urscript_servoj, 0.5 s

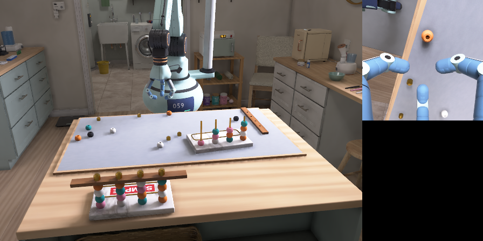R joints 26 11 133 3 31 -8, 305 -154 90, 0 -1 -100, 94 -35 1, 40, tips 0 -28 132, 24 14 132, -24 14 132. Torso joints 317. Base. Camera 1562 -448 516, -88 27 -38, 30 95 -1
servoj([0.4578, 0.1945, 2.3295, 0.0463, 0.5393, -0.1412])
rq_move(183)
set_thumb([0.000, -0.028, 0.132])
set_index([0.024, 0.014, 0.132])
set_middle([-0.024, 0.014, 0.132])
set_torso([0.317])
set_base([0.000, 0.000, 0.0000])

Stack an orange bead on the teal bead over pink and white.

servoj([0.3593, 0.2948, 2.3644, 0.0698, 0.4025, -0.0674])
set_thumb([0.000, -0.029, 0.132])
set_index([0.025, 0.014, 0.132])
set_base([0.000, 0.000, -0.0001])
